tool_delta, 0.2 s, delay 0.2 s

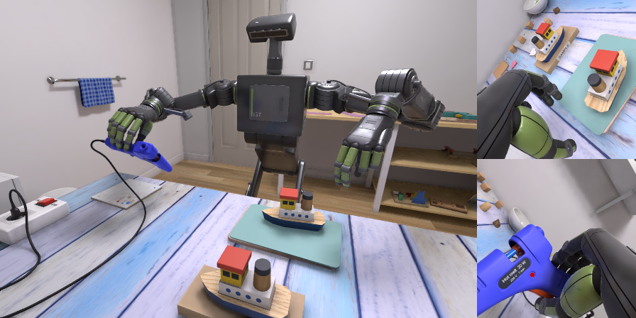R -286 183 584, -32 77 -55, 9 -55 -83, 40, tips 18 10 125, 21 64 125, 4 66 126, -13 68 122, -27 66 109. L 253 218 485, -2 100 0, 75 2 66, 58, tips 15 -10 125, 24 -84 126, 6 -83 126, -10 -41 66, -21 -39 60. Base. Camera 370, 0 34 94, 100 0 0

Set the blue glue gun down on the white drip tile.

R471464531531515504485t499517498i500493498m500495498r500499500l500500500 L470524498499499522500t500500500i500500500m500500499r500500500l500500499 B500500500
